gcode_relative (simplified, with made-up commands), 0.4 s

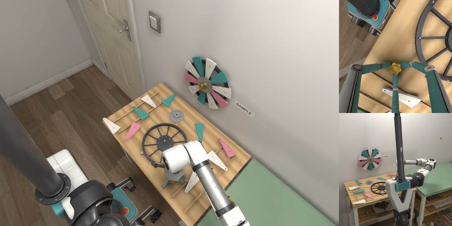R 376 -191 12, 0 0 -100, 100 3 0, 28, tips 0 -22 199, 18 10 199, -16 9 199. Camera 223 -313 867, 40 39 -83, 71 -71 1

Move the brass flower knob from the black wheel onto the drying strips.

G91 G1 X0.0 Y0.0 Z0.0 A0.0 B0.0 C0.0 S33.1
M100 (thumb) 0.0 -9.1 2.1
M100 (index) 12.3 6.3 3.2
M100 (middle) -10.7 6.6 3.3
